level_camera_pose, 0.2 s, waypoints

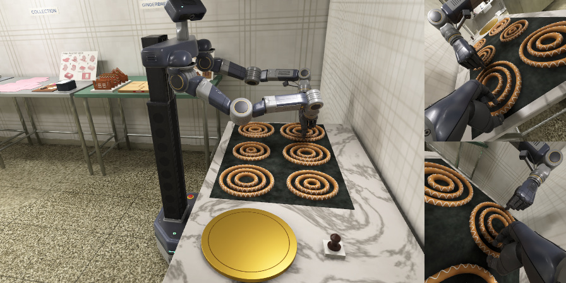R 405 579 1236, 0 100 0, 21 0 98, 12, tips 15 28 124, 16 66 125, 6 44 74, -10 40 66, -22 39 60. L 449 578 1441, 0 100 0, 20 0 98, 13, tips 15 -27 125, 16 -66 125, 6 -43 74, -10 -40 66, -21 -39 59. Base. Camera 617, -2 43 90, 100 5 0
R601645559500600500521500598012t500500500i500500500m500500500r500500500l500500500 L612645610500600500520500598013t500500500i500500500m500500500r500500500l500500500 B500500500

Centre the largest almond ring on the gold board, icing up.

R602645560500600500520500598012 L613645610500600500520500598012
